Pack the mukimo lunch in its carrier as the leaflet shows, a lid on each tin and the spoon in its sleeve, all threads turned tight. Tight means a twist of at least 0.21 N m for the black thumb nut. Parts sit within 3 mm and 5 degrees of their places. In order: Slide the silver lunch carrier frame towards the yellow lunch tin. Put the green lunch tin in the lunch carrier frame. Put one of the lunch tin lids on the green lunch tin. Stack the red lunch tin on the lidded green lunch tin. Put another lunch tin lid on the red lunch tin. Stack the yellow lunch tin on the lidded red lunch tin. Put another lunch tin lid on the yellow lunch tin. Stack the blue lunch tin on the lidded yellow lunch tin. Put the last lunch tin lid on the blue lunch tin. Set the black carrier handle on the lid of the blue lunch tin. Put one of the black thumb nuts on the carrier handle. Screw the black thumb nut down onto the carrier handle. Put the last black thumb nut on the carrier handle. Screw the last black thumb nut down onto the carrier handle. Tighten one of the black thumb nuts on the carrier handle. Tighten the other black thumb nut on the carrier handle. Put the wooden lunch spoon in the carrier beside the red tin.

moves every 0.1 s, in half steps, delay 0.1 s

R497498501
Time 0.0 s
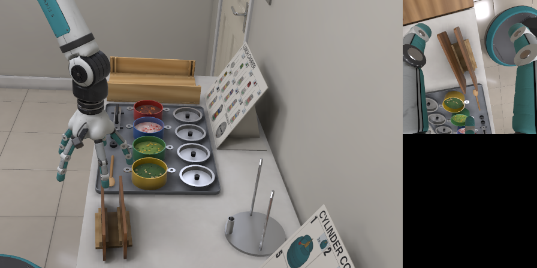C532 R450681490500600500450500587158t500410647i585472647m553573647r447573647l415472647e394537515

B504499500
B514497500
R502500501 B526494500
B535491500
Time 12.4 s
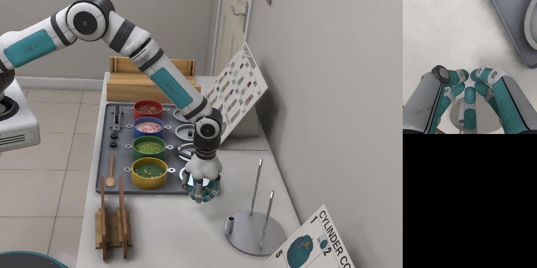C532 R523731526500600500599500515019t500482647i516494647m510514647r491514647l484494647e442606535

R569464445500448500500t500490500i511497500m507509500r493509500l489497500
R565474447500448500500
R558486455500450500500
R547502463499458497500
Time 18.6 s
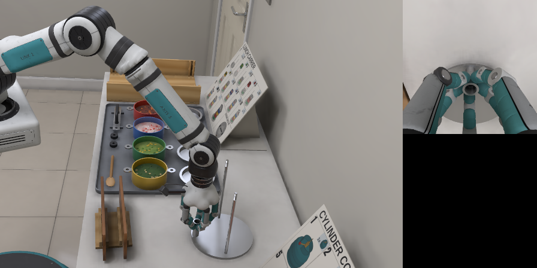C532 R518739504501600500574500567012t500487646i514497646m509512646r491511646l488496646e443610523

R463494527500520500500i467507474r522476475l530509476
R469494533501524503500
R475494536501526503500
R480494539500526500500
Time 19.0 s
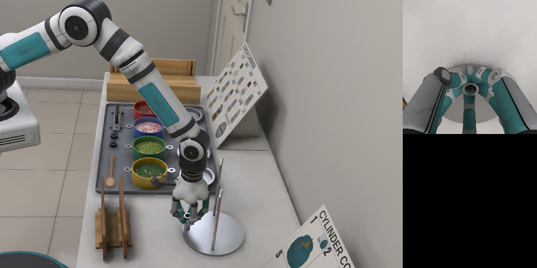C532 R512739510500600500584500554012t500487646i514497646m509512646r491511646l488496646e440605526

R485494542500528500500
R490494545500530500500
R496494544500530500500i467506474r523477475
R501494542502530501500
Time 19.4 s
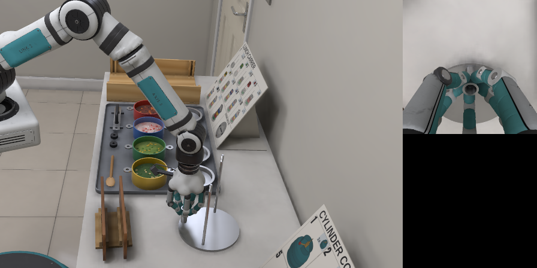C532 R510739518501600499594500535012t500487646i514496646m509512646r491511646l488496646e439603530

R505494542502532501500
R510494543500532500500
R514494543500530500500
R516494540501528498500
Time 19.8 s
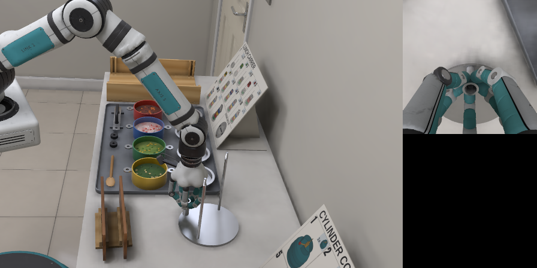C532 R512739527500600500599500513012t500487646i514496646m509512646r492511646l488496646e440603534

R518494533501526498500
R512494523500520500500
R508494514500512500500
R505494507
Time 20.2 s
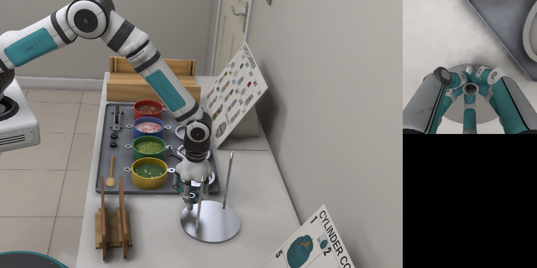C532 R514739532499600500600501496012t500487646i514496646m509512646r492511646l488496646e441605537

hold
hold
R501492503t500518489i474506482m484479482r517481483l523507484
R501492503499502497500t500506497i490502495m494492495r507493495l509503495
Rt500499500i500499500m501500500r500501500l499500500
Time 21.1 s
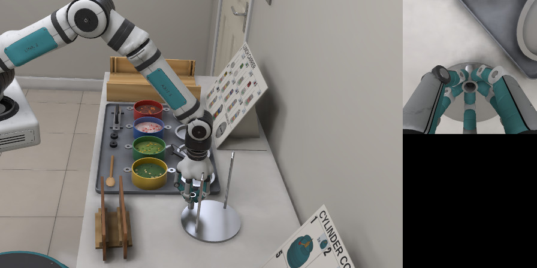C532 R515738533500600500600500494017t500483647i516494647m511512646r491513646l485495647e441605538

R497460501t500494499i506498499m504506500r496506500l494498499
R496442502500496500500t500490499i510497499m506509500r493509500l489497499
R498432503500490500500t500488499i512496500m507510500r492511500l487496500
R500422504500480500500t500489501i511496501m506510501r493510501l488496501
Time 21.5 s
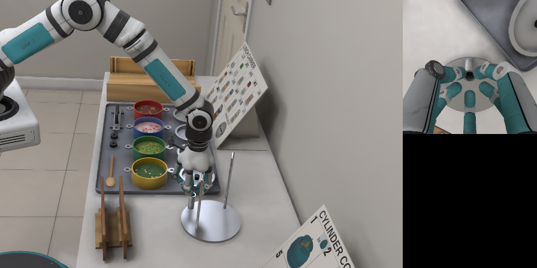C532 R515728533501600500600499497033t500475646i523492646m515519646r486519646l478493645e438600538

R503414502500470500500t500490501i510497501m506510501r494509501l489496501
R507412495500466500500t500490500i510497500m506509500r494509500l490496500
R513416485501466503500t500489500i511497500m507509500r493509500l489496500
R517420475501464503500t500489500i511496500m507510500r493510500l489496500
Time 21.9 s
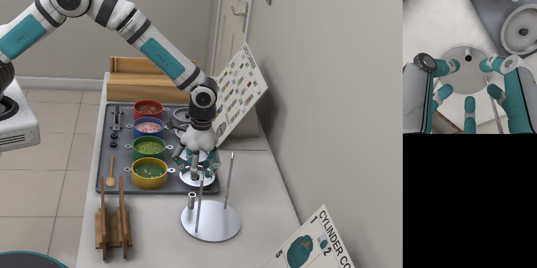C532 R517710533501600500598499518060t500462646i536488647m522531647r478531646l464488646e431593539

R518424469500464500500t500489500i511496500m507510500r493510500l489497500
R516428465500464500500t500489500i511496500m507510500r493510500l489497500
R510432462500466500500t500489500i511496500m507510500r493509500l489497500
R506438466500472500500t500489500i511496500m507510500r493509500l488496500
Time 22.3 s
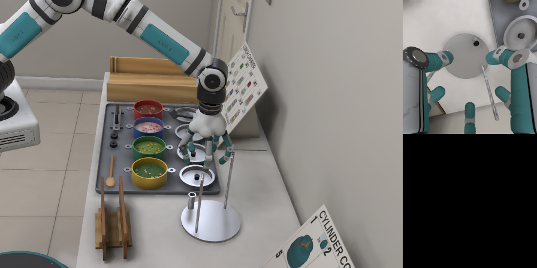C532 R521695526500600500590500544088t500448647i549484647m531542647r470542647l451484646e428590536

R503448474500478500500t500489500i511497500m507509500r493509500l488496500
R501470487500488500500t500489500i512497500m507509500r493510500l489496500
Rt500489500i512497500m507509500r493510500l489496500
R497498501t500489500i511496500m507510500r493510500l489496500
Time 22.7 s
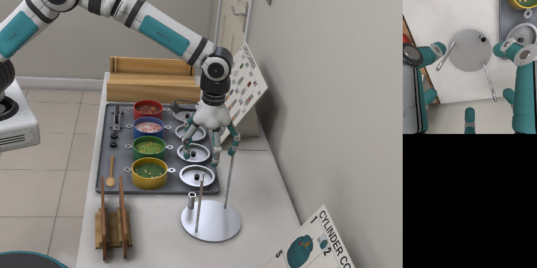C532 R522686522500600500583500556116t500434647i563480647m539554647r461553647l438480647e426589534

Rt500489500i511496500m507510500r493509500l489496500
Rt500488500i511496500m507509500r493509500l489497500
Rt500487500i511497500m507509500r493509500l489497500
R498500499i509497500m505507500r495508500l491497500
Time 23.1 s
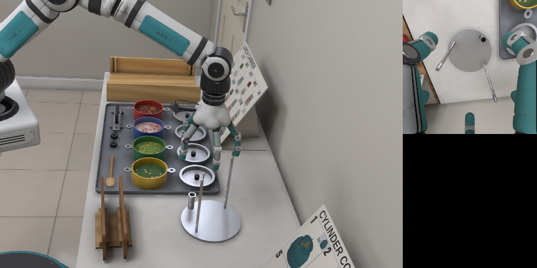C532 R522686522500600500583500555146t500419647i577475647m548566647r452565647l424475647e426589534

hold
R497500498i502499500m501501500
hold
hold
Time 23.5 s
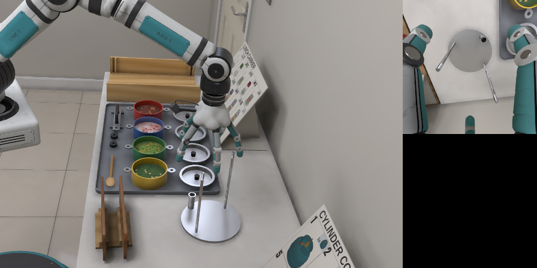C532 R522686522500600500583500555158t500412647i584473647m552571647r448572647l416473647e426589534

hold
R486494524500504500500
R471490550500508500500
R458492573498514499500
R451498585498518499500
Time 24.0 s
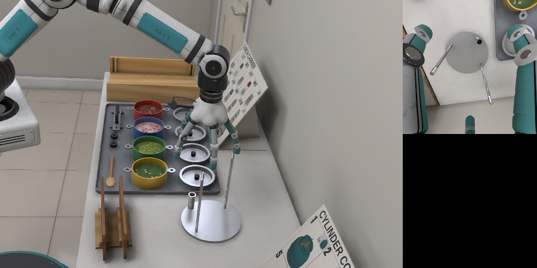C532 R519686527500600500585500553158t500412647i584473647m552571647r448572647l416473647e424586536

R448506590500520500500
R448510590502522501500
R447518587502524501500
R446526585502528501500
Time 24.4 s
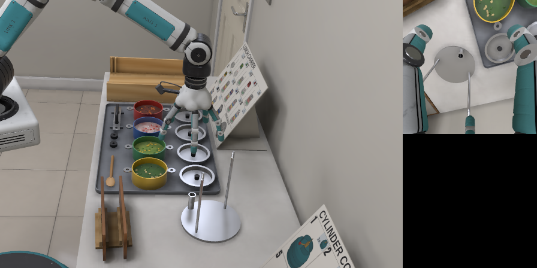C532 R508687545501600500592500540158t500412647i584473647m552571647r448572647l416473647e416581543

R448538581500530500500
R450548578500532500500
R453556572502532501500
R456562567502530501500
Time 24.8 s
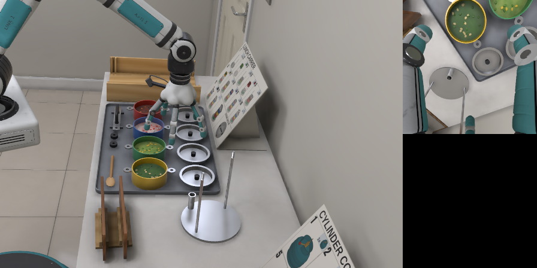C532 R498695563500600499598500518158t500412647i584473647m552571647r448572647l416473647e412579550

R457564566501528498500
R458566568501524498500
R458566568502520501500
R461566568502518501500
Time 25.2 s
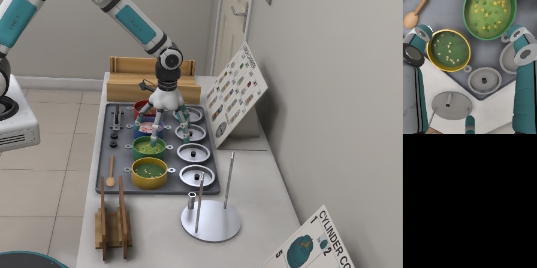C532 R489709578501600499600499497158t500412647i584473647m552571647r448572647l416473647e414581556

R461566568503518499500
R462564566501516498500
R469558554500514500500
R477548540502510501500
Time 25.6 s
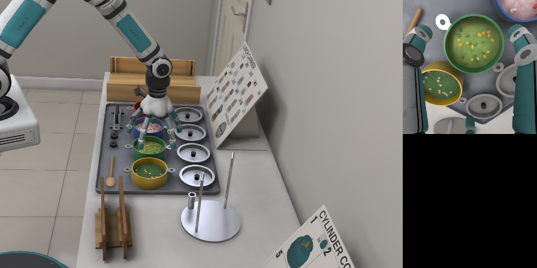C532 R480724593500600499599499484158t500412647i584473647m552571647r448572647l416473647e418586565

R486526520
hold
R498498499
hold
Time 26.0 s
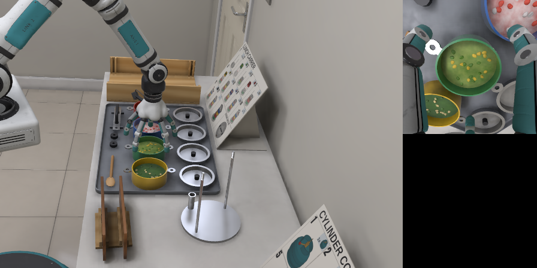C532 R477731599500600499598500479158t500412647i584473647m552571647r448572647l416473647e421589569

hold
R499498497
R500498496
hold
R500498496
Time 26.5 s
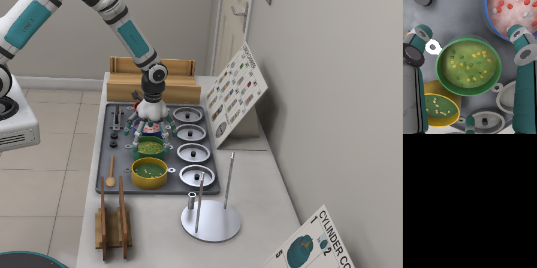C532 R477731599500600500598500480158t500412647i584473647m552571647r448572647l416473647e421589569

hold
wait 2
Ri502500499l498500499
Ri509497496m500501500r499500500l490497496
Rt500499500i514496493r499501500l485495493
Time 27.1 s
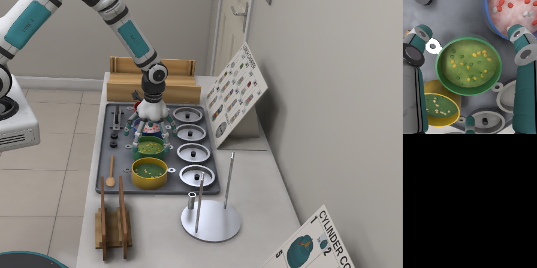C532 R478731599500600500598500479158t500412647i585473647m552571647r448572647l416473646e421589569

Rt500498500i518494490m501502500l481494489
Ri518494488l482494488
Ri515495489l485495489
Ri510497492
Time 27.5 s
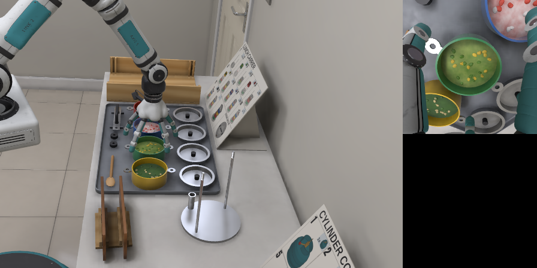C532 R478731599500600500598500479158t500410647i605466635m553573647r447573647l394466635e421589569

hold
hold
R496512500t500504500m498497500r502497500
R492526502t500507500m496494500r504494500
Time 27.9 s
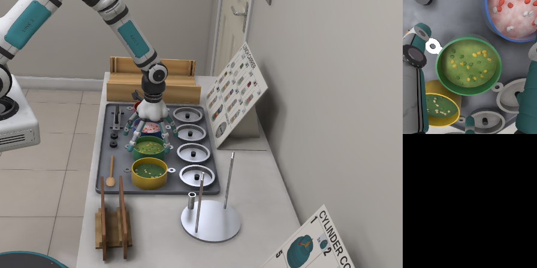C532 R478731599500600500598500479158t500410647i612464630m553573647r447573647l388464630e421589569

R493536500t500510500m494492500r505493500
R496538500t500510499m494492499r506492499
R498534499t500501500m500499500r501499500
R498524499t500509502i496501503m496494502r505493502l504501503
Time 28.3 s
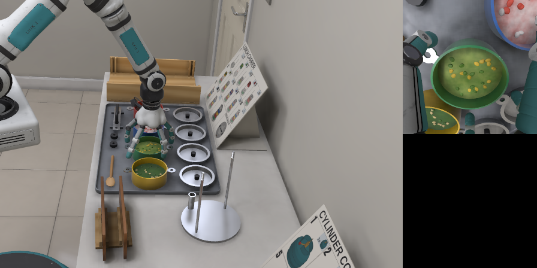C532 R476739599500600500598500479140t500422647i612464629m546563647r454563647l388464630e424592571

R499512497t500497500i501500500m499499500r500499500l499500499
Rt500501499r501498499
Rt500499498i502499498m500500498
Rt500510501i498500502m496495501r504495501l501500501
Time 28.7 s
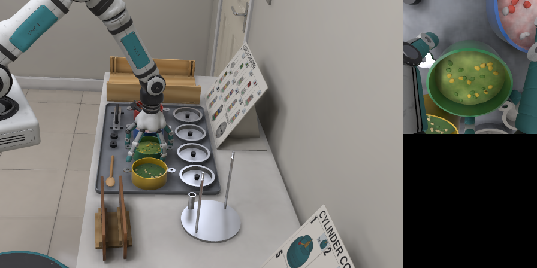C532 R476742599500600500598500479137t500422647i613464629m545562647r455561647l388464629e426595572

Rt500509500i501499498m496494500r505493500l500500499
Rt500514501m492489501r508489501
Rt500511500i504499496m492489501r508489501l500500499
R498500499t500510499i504499496m492489500r508489500
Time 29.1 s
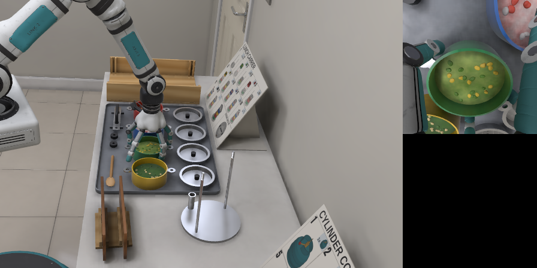C532 R476741599500600500598500479115t500435647i611464631m539553648r462553648l388464629e426595572

Rt500510499m492489500r508489500
Rt500513499i504499496m492489500r509489500
Rt500518498i501500499
Rt500522498
Rt500524497i500500499
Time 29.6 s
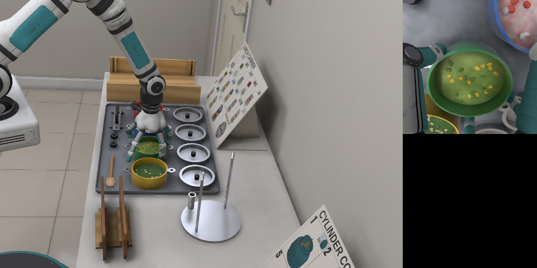C532 R476742599500600500598500479109t500437647i617462625m537551648r463550648l389464630e426595572

Rt500524497i499500500
Ri498500501r508488499
hold
hold
R501484498
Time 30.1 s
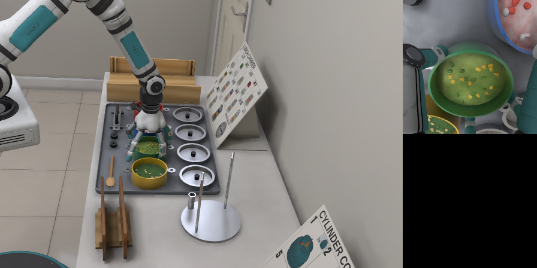C532 R476742599500600500598500479110t500440647i612463629m537553648r463552648l389464630e426595572

R501464498
R501436498
R501412494
R510402478500494500500
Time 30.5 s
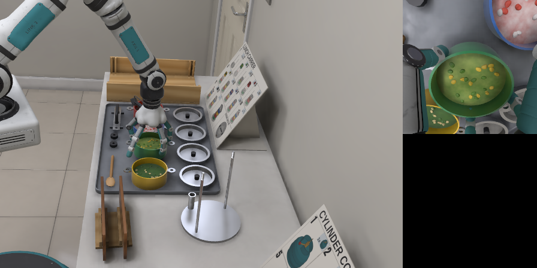C532 R477735599500600500598500480110t500440647i612463629m537554648r463553648l389464630e422591570

R523408460500486500500
R537420440500480500500
R543432430500474500500
R542438423500470500500
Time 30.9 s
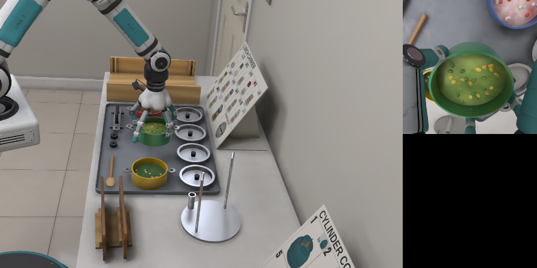C532 R481716592500600500599500488110t500440647i612463629m537554648r463553648l389464630e414582562

R539440421500468500500
R538440418498468499500
R538442418498468499500
R543446418498468499500
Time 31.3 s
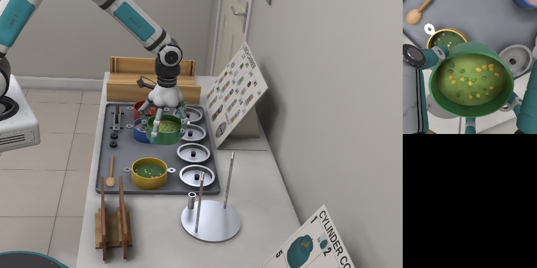C532 R490703575500600500599500512110t500440647i612463629m537554648r463553648l389464630e412579554

R548452417500472500500
R553460417499476502500
R556464419498478499500
R559466418498480499500
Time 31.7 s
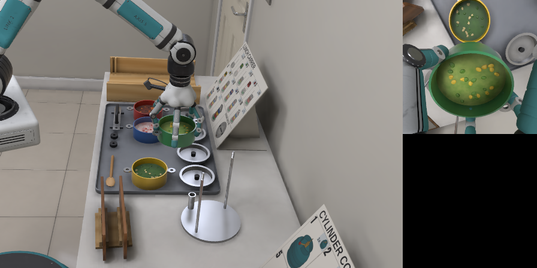C532 R500693558500600501594500533110t500440647i612463629m537554648r463553648l389464630e413579547

R560470419498482499500
R563474419498484499500
R565476420500484500500
R565478420500486500500
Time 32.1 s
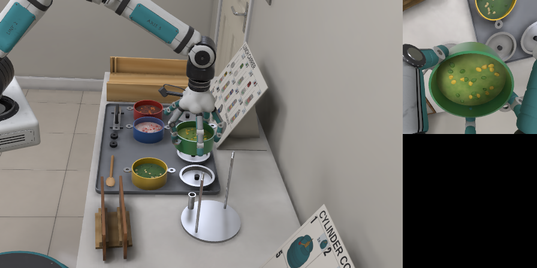C532 R512688543500600500589500545110t500440647i612463629m537554648r463553648l389464630e421584542

R563482423499488497500
R553490436499490497500
R541496452498492499500
R521498475
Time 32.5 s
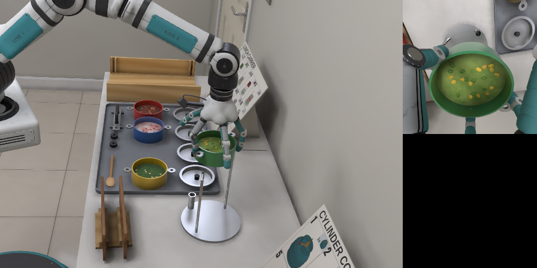C532 R526685526500600500584500554110t500441647i612463629m537554648r463553648l389464630e430592535

R504496493499498497500
hold
hold
hold
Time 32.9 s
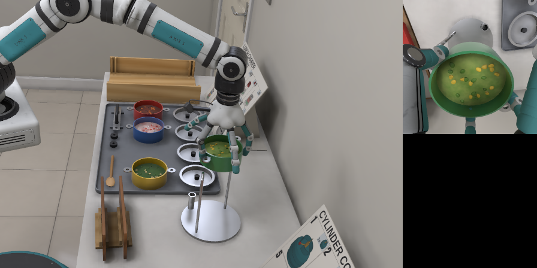C532 R531685521501600500582500557110t500441647i612463629m537554648r463553648l389464630e433595534

hold
hold
R496494502
hold
R496496502
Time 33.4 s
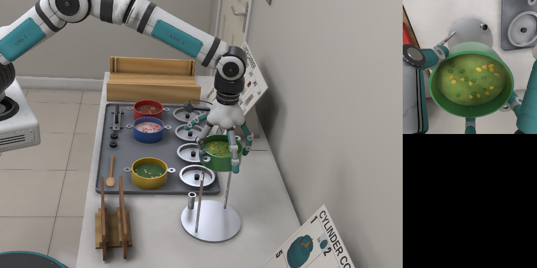C532 R530685521501600500583499556110t500441647i612463629m537554648r463553648l389464630e432594534

hold
hold
R496520500502500501500
R495544497
R495550497
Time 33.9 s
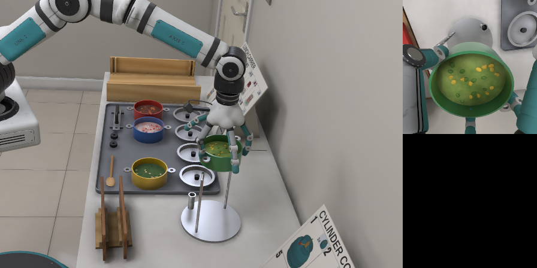C532 R530686521501600500582499557110t500441647i612463629m537554648r463553648l389464630e433595534

R496536500
R497524501
R497518501
R497510501
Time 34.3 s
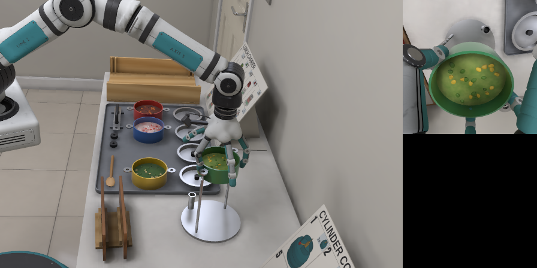C532 R530696521500600501583500556110t500441647i612463629m537554648r463553648l389464630e435597533

hold
hold
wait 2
R497520501
R497548501
